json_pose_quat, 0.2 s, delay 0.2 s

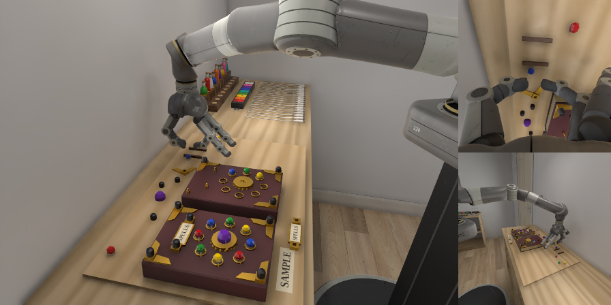R 604 -394 57, -2 1 -100, -90 43 2, 22, tips 0 -23 158, 30 125 157, 0 21 160, -30 121 160. Base. Camera 707 467 502, -22 -85 -47, -97 24 3
{"arm": {"position": [0.604, -0.394, 0.057], "rotation": [0.004, 0.535, -0.845, -0.007], "gripper": 0.022, "thumb": [0.000, -0.023, 0.158], "index": [0.030, 0.125, 0.157], "middle": [0.000, 0.021, 0.160], "ring": [-0.030, 0.121, 0.160]}, "base": [0.000, 0.000, 0.000]}

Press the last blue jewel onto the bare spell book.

{"arm": {"position": [0.609, -0.402, 0.045], "rotation": [-0.001, 0.529, -0.848, 0.000], "index": [0.030, 0.124, 0.158], "middle": [0.000, 0.022, 0.160], "ring": [-0.030, 0.125, 0.156]}}
